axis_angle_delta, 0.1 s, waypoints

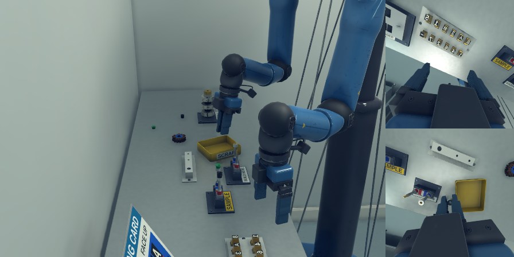R 374 -51 130, 17 3 -98, 22 -97 1, 13. L 451 420 149, 0 0 -100, 0 -100 0, 94. Base. Camera 886 1144 735, -29 -86 -42, -94 33 -2

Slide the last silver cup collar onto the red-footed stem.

right position: 0.1 9.5 1.0; rotation: 0.10 0.07 0.99 6.0; gripper: 0.0
left position: 0.1 0.0 0.0
base: 0.0 0.0 0.0
